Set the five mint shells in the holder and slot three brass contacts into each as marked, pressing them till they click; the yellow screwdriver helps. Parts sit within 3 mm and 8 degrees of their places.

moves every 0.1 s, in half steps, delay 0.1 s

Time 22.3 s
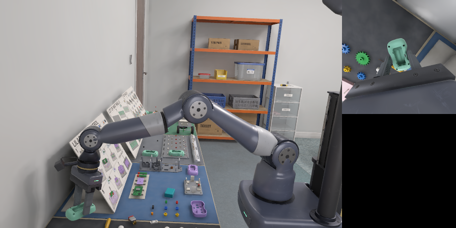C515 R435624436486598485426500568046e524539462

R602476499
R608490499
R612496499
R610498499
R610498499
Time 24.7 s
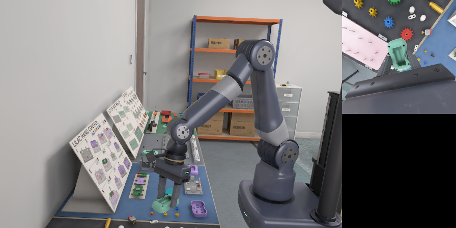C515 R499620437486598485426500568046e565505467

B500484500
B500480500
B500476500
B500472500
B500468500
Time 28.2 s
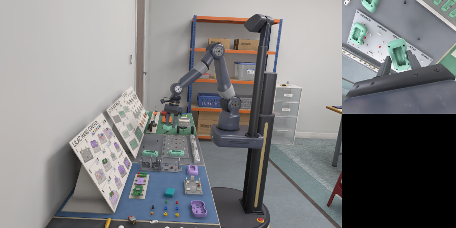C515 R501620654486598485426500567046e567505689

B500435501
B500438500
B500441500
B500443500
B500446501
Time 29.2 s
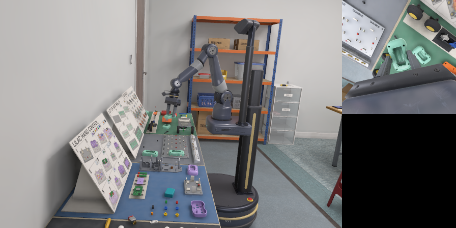C515 R501620717486598484425500567046e567505748

B499465500
B500469501
B500473501
B500477500
B500482500
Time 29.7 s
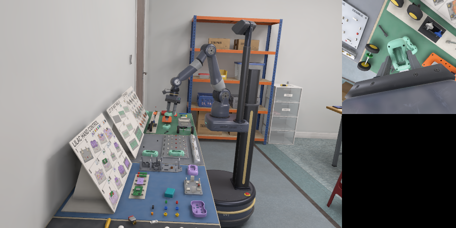C515 R501620732486598484425500566046e567505764

B500486500
B500490500
B500493500
hold
hold
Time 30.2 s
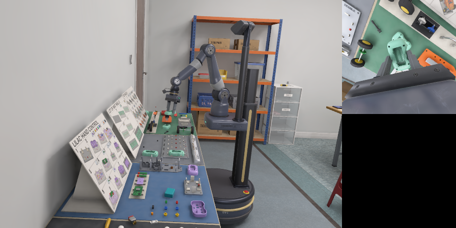C515 R501620738486598484425500566046e567505769

hold
hold
R502500498
R503500482500506500500
R506502460500512500500
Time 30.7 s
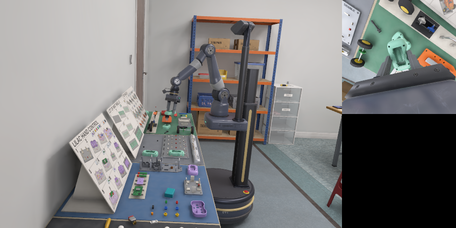C515 R501620737486598484426500567046e567505768

R509506431500520500500
R512508411500526500500
R513508399500530500500
R513508395498532500500
R513510395498532500500
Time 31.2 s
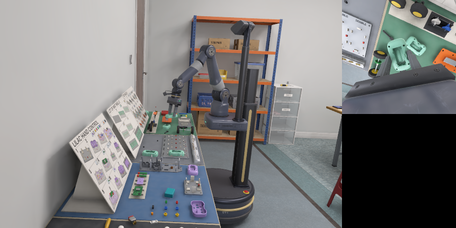C515 R505622712483598489445500583046e565509756

R513510395498530500500
R513508395498530500500
R513508397500532500500
R513508395500532500500
R513510395498532500500
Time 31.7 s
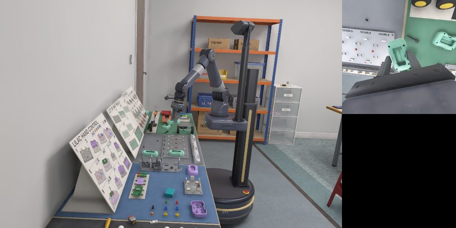C515 R508624686481598494469500595046e564518738

R513510399498530500500
R513516399498530500500
R512532413498528500500
R511546429498524500500
R506546456500514500500
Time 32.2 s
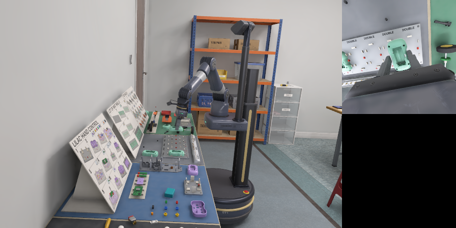C515 R512631660480598498496501600046e562533720

R503536482
R502522496498500500500
R500510500
hold
hold
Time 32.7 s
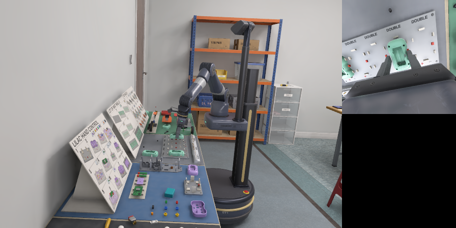C515 R512638655480598499500501600046e562537717

hold
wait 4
R500510502
R500520502500502500500
R500520502
R500514502
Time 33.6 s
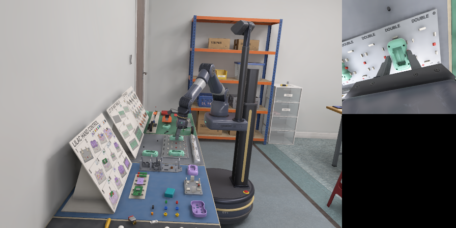C515 R512642655480598499501501600046e561539716

R500510502
R500510502
hold
R502502502500500500510
hold
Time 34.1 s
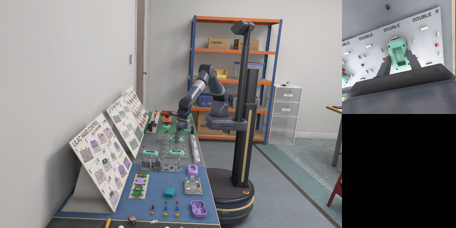C515 R512644655480598499501501600048e560540716

hold
hold
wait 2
R500478504
R498454510500498500508
R495436530500484498500
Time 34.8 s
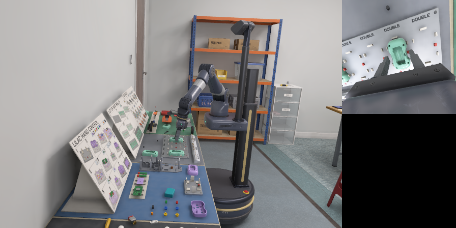C515 R512639656480598499500501600061e561537717

R491434555500468496500
R486450581500458494500
R483476597502452492500
R481492605504450492500
R479496609504450492500
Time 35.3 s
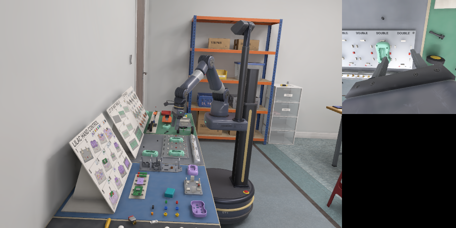C515 R507629677487599494463501593064e560523733

R479498609504450494500
R481498609506448494500
R481498609506450494500
R479498609506450494500
R481498607506450496500
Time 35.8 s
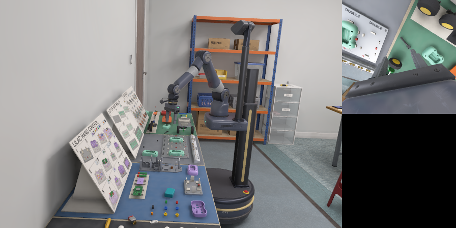C515 R500629709496600494422501562064e555517748

R481498609508450496500
R481502603508452498500
R482504593506456498500
R487508569504468498500
R494512544504478500500
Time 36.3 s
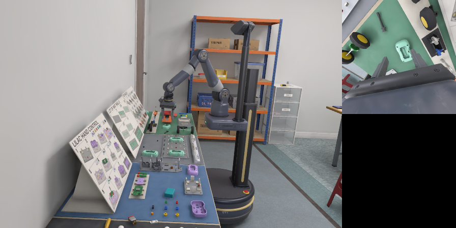C515 R496630732500600498405501531064e552515759

R497510520504488500500
R498506508
hold
hold
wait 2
R502498502500498500500
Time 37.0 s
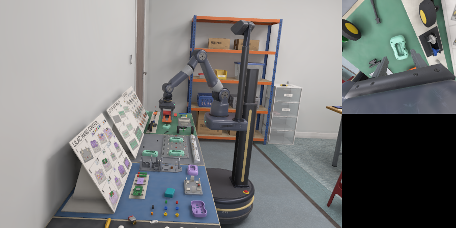C515 R495632734500600500403500525064e551516759

hold
hold
R502518504500500500495
R502538504
R502554504
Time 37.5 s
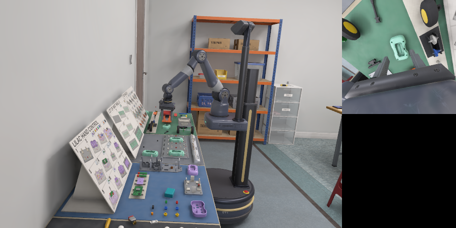C515 R495636734500600500403500525059e549518758

R502554502
R502544502
R502528502
R502512502
hold
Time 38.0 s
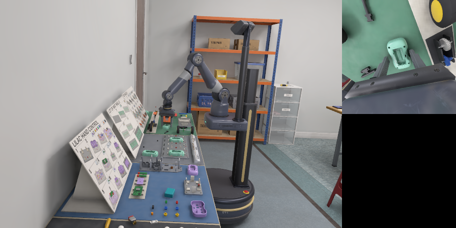C515 R495646735500600500403500525059e543523756

hold
R500498502500500502495
hold
R502498500498500500495
hold
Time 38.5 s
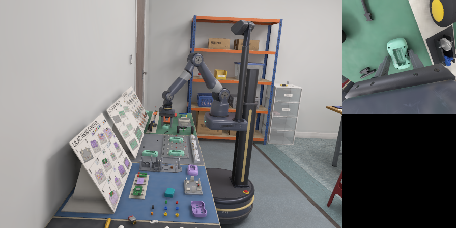C515 R495646735500600500403500525049e543522756

R502498502500500500495
hold
R500500502500500500495
hold
hold
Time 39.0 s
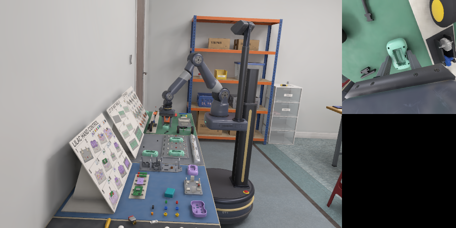C515 R495646735500600500403500525046e543522756

hold
R502480502
R502458500
R504434492
R505422480500504500500
R512430453500526500500
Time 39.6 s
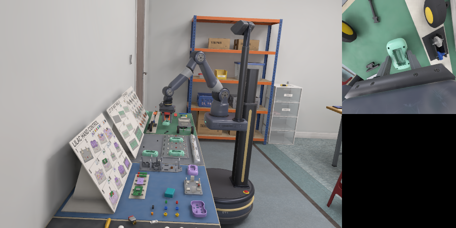C515 R496634732500600500403500526046e550517758

R521450429500550500500
R526472411500560500500
R525490405500562500500
R525500403500564498500
R525500405498564500500
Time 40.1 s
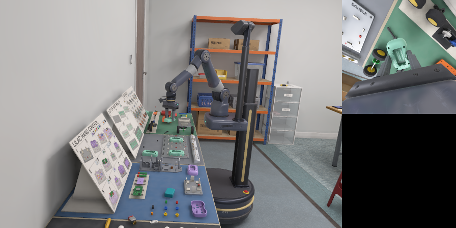C515 R502627709500600500429500571046e555517748

R527498403498564500500
R527498403498562500500
R527504403500564500500
R526510407500562500500
R522526421498554500500
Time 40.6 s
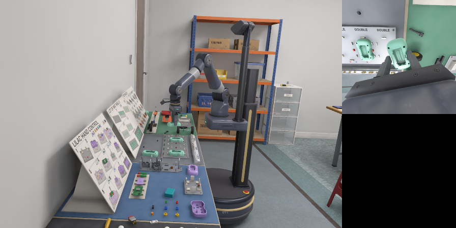C515 R510628683500600500481500598046e557524734

R517542441498542502500
R510542465498524502500
R503532486498508500500
R500518498
R500508502
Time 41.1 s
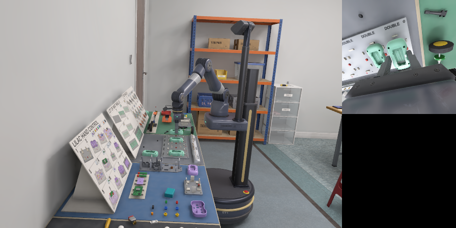C515 R512637674500600499501501600046e556531727

R502502502
R502500502
hold
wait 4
R500510502
R500520504
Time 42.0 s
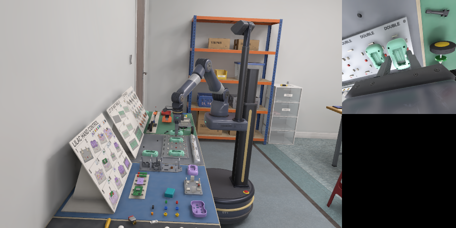C515 R512639674500600499501501600046e556531727

R502522504
R502516502
R502512502
R500510502
R500506502
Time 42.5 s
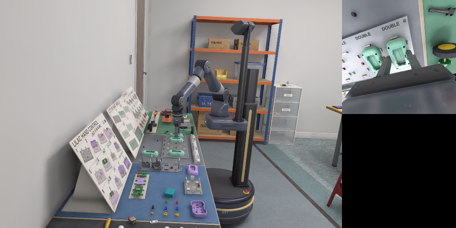C515 R512643674500600499501501600046e554533726

R500502500500500500510
hold
R502498502
hold
hold
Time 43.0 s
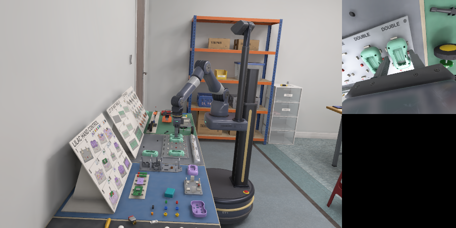C515 R512644674500600499501501600056e554534725

hold
R500478500
R500452502500500500508
R499426512500498502500
R497412526500496502500
R495424554500494502500
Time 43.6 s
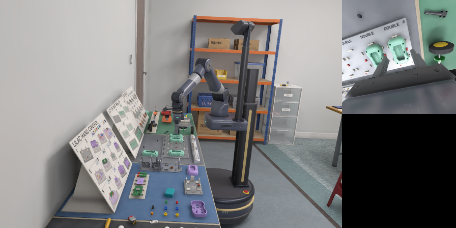C515 R512632675499600499500501600064e558526731

R490444585500492502500
R487472601500492502500
R487490607500492504500
R487498611500492504500
R487498611500494504500
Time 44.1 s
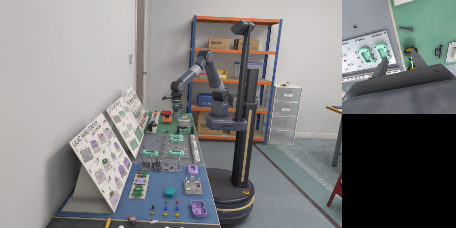C515 R508623699496600498492501600064e561514747

R485498613500494502500
R485498609502492502500
R485498611502492504500
R487498611500492504500
R487498611500492504500
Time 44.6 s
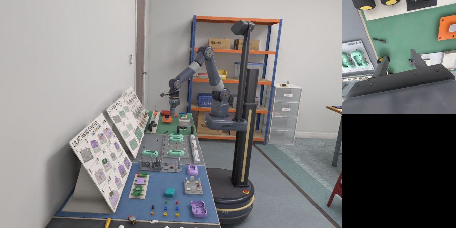C515 R503623729494600498486501599064e563508762

R487498611500492504500
R485498611500492504500
R485498611500494502500
R485498609500494502500
R487500609500492504500
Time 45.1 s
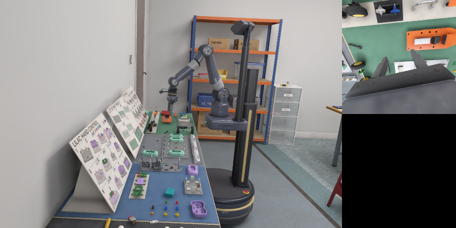C515 R499622758491600497479501598064e563506774

R487500609500492504500
R485498609500492504500
R485498607500494504500
R485500607500494504500
R485500609502492502500
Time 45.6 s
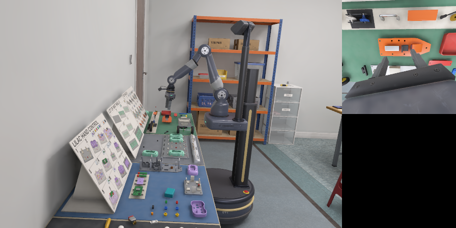C515 R494622788488599495472501596064e562507786

R485500609500492502500
R485500611500492504500
R485500609500494504500
R483498607500494504500
R477498607500492504500
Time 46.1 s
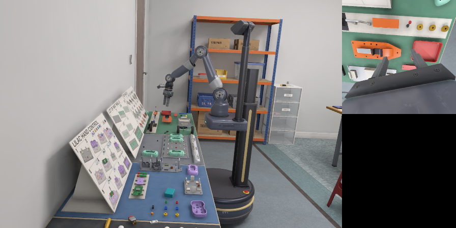C515 R490622817486599494465501594064e557511799

R457500594500492502500
R434502579500494502500
R413502554
R401500531
R393500517
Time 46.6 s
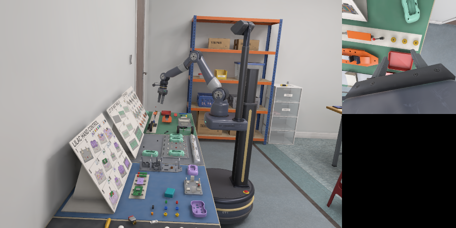C515 R473622838484598493460501592064e544523810

R390502511
R396514511
R410528508
R440536507
R472536503
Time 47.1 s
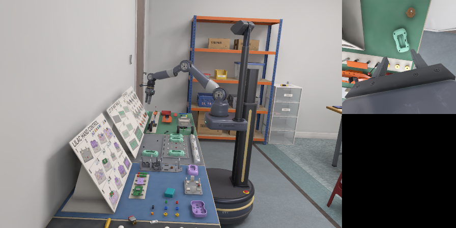C515 R445628840485599493460501592064e528544813

R490526500
R498512500
R500502500
R502500500
hold
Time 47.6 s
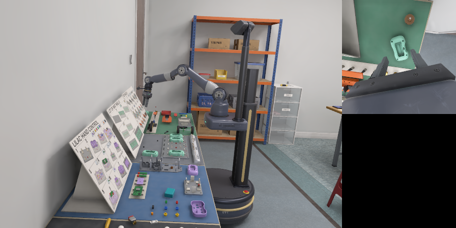C515 R444632841484598493460500592064e526547813

hold
hold
hold
R502498498
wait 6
R502516500500500500495
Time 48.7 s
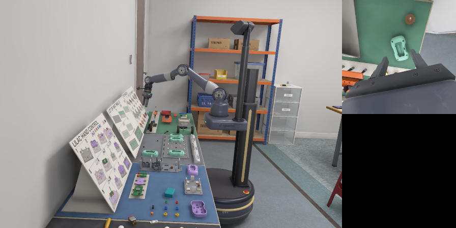C515 R444632840484598493460500592064e526547813

R500536500
R498552498500502500495
R494552496
R496542496
R498524498
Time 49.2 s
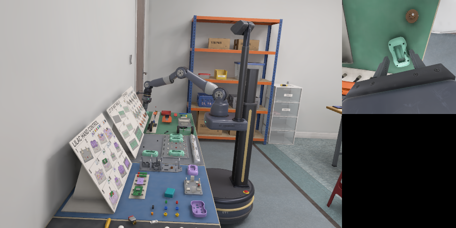C515 R442645840484599493461500592057e523554814

R500510498
hold
hold
R502498500500500500495
hold
hold
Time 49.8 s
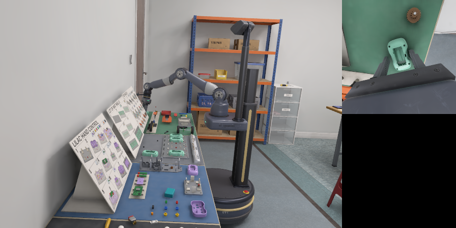C515 R442645840484598493461500592053e523555814

R502498500500500500495
hold
R502498500500500500495
hold
hold
